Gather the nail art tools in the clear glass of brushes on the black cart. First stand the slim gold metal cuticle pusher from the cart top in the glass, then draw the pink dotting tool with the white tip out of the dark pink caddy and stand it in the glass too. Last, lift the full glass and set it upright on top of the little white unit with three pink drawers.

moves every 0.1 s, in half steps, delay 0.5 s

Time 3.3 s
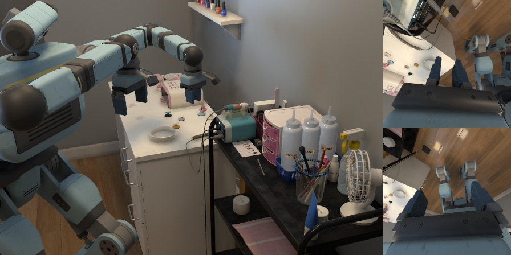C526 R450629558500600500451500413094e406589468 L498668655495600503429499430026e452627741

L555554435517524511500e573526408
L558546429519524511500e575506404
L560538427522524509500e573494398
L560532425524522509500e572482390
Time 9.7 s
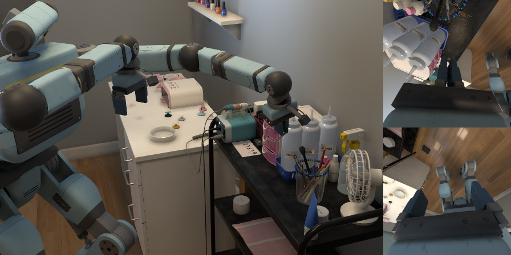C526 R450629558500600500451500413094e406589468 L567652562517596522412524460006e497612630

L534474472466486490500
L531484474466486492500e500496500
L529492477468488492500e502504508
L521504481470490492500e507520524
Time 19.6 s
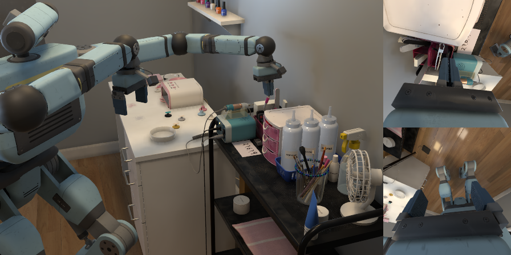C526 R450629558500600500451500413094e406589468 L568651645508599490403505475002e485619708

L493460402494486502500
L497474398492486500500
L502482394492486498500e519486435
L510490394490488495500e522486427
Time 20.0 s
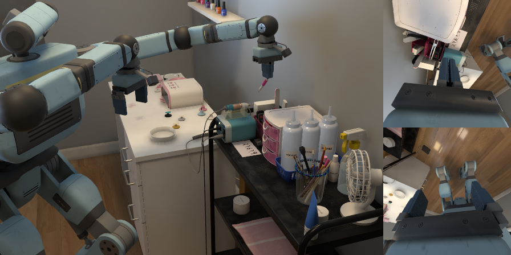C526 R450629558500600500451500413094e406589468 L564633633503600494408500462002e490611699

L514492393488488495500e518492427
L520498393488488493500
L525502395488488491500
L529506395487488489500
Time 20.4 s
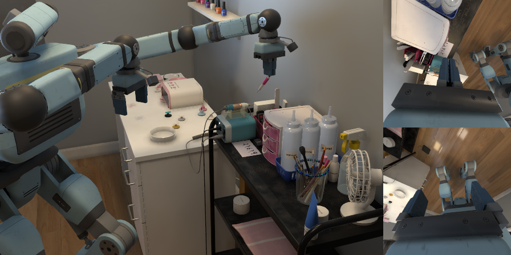C526 R450629558500600500451500413094e406589468 L563626610503599489413497452002e495608685

L533508398485488487500
L539512400485488485500
L545516402485488485500e496502418
L551520405483488483500e494504414
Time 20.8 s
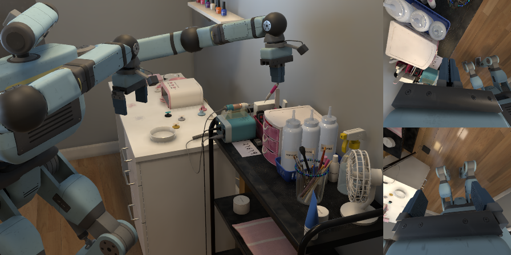C526 R450629558500600500451500413094e406589468 L568625586509598481417497444002e499607667

L555522411483486481500e491508413
L556532421483486479500
L551540435485488481500
L534546462491492487500
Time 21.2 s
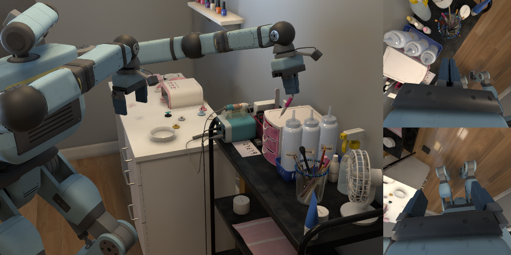C526 R450629558500600500451500413094e406590468 L576628564520594471422497437002e499608648

L515542487
L506528502498500496500
hold
L500500502500500500500
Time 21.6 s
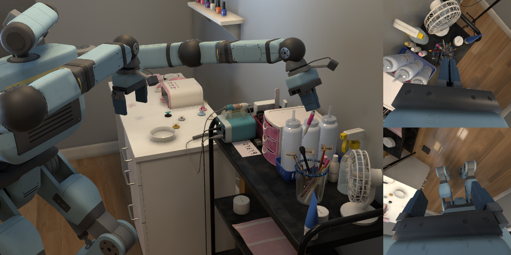C526 R450629558500600500451500413094e406589468 L587634546535586463429499430002e497611628

hold
L500504500
L500524500
L500548500
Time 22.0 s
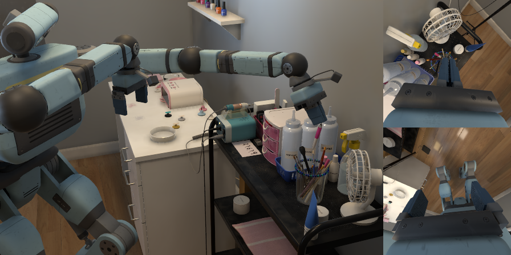C526 R450629558500600500451500413094e406589468 L589640544539584462430500429002e497615628

L500562500
L500566500
L500566500
L500566500e500526502
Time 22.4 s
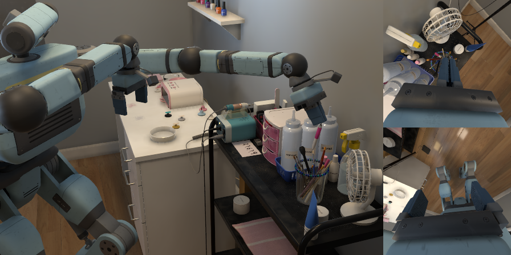C526 R450629558500600500451500413094e406589468 L589642544539584462430500429002e497616628

L500564500
L500562502
L500554500
L500548500
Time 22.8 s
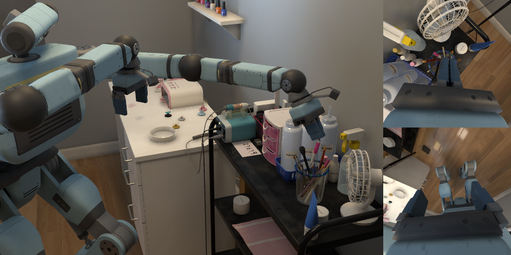C526 R450629558500600500451500413094e406590468 L589656544539584462430500429002e497624629

L498542500
L500536500
L500522500
hold
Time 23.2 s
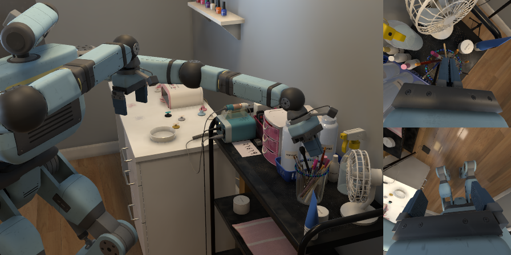C526 R450629558500600500451500413094e406590468 L589670544539584462430500429002e497630629

hold
hold
hold
L500500500500500500511
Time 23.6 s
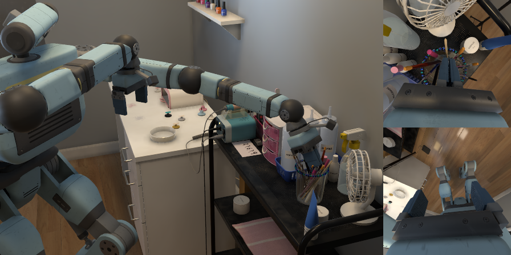C526 R450629558500600500451500413094e406590468 L589678544539584462430500429002e496634628

hold
hold
hold
L500488500
L500468500
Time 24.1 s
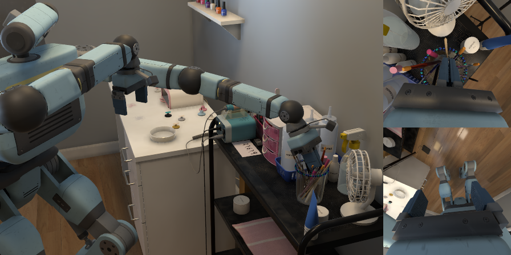C526 R450629558500600500451500413094e406590468 L589678544539584462430500429003e496634628

L500448500
L500434500
L500438500e504464504
L500452500
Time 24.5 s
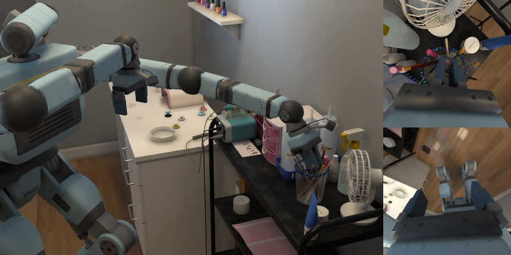C526 R450629558500600500451500413094e406590468 L589677544539584462430500429013e497633628

L500472500
L502488500
hold
hold
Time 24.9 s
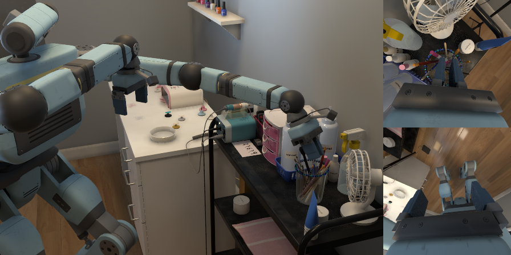C526 R450629558500600500451500413094e406590468 L589665544539584462430500429013e497627629

hold
L492502498508504496540
L486500497516508495540
L484494495522512493540
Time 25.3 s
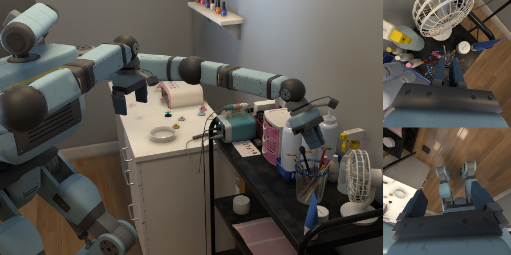C526 R450629558500600500451500413094e406590468 L589660544539584462430500429013e497625629

L482490495529516489540
L482488495533518490540
L484490497533516490500
L486490497533516490500
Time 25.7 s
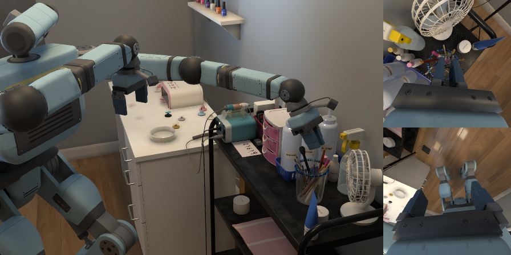C526 R450629558500600500451500413094e406590468 L588660544539585466428506431036e497624629

L486492497533518490500
L486494497531518490500
L488494497531516490500e493480486
L488494497533516490500
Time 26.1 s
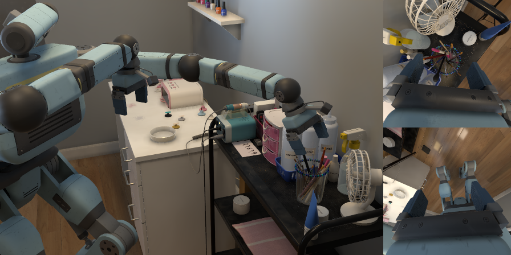C526 R450629558500600500451500413094e406590468 L584658543543588481421527445094e497620625

L486496497533516490500
L486500497533516490500
L488500497533516490500
L486502497531516490500
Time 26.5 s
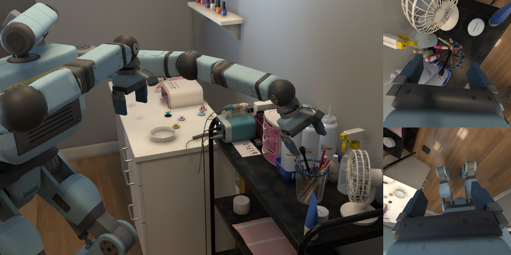C526 R450629558500600500451500413094e406589468 L581656542549587496418545464094e495616622

L486502497531516490500
L488504499533518490500
L488506497533518490500
L488508497533516490500e493490488
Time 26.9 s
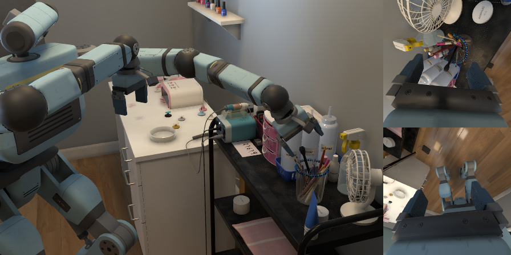C526 R450629558500600500451500413094e406589468 L578656542556582511419557488094e494614618

L488510497533516490500
L488510497531516490500
L488512499531516490500
L488516499533516490500
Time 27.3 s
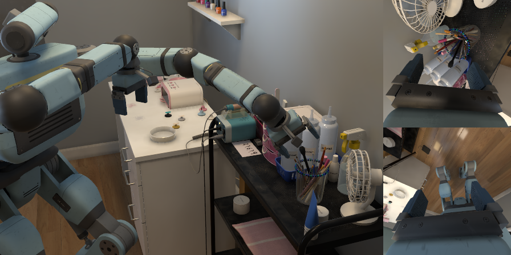C526 R450629558500600500451500413094e406589468 L576657541565573522424564513094e493613616

L488518497533516490500
L488520497533516490500
L488522497531516490500
L488526499531516488500
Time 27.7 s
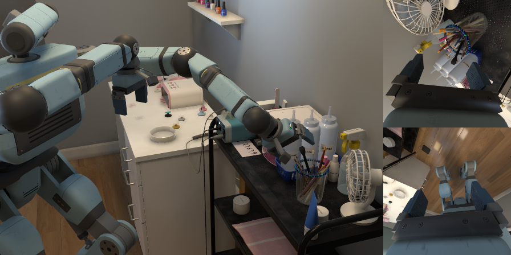C526 R450629558500600500451500413094e406590468 L573659541574560530433563538094e492612614

L486530499533516488500e494504492
L488532499533516490500e494506492
L488534499533516490500e500524498
L488540501533516490500e504538506
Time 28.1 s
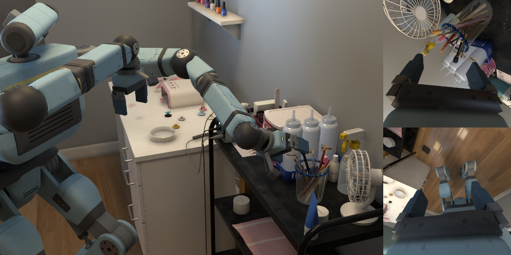C526 R450629558500600500451500413094e406590468 L570663540582546533444556561094e492613612

Re500500502 L488546503531516490500e504542506
L490552503531516490500e502544506
L492556504533518490500e501548510
L494564508533518488500e501562512
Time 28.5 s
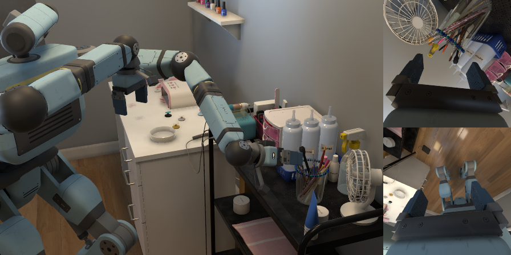C526 R450629558500600500451500413094e406589468 L567670540590530532458542580094e491616610

L499568510531516488500e497564510
L513562513529514489500e495560510
L523548513526514491500e496548508
L532528510518510495500e496538508
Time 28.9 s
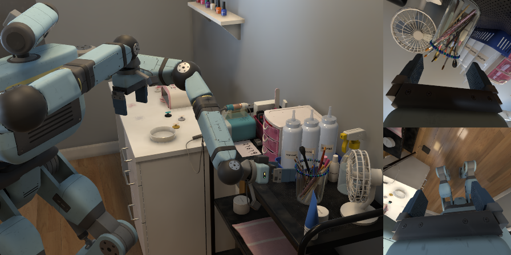C526 R450629558500600500451500413094e406589468 L565682541596515525472524593094e492626612

L532510506508504496500e496530506
L520502503502502498500e498516504
hold
hold
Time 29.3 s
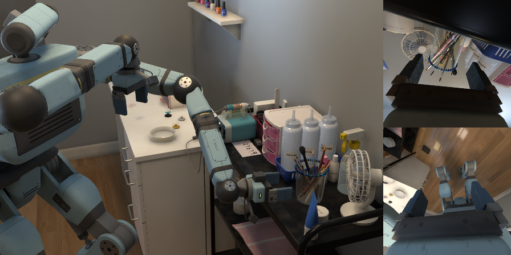C526 R450629558500600500451500413094e406589468 L568695544599502516484504599094e491639614

hold
L518500503
L534500506
L540500506
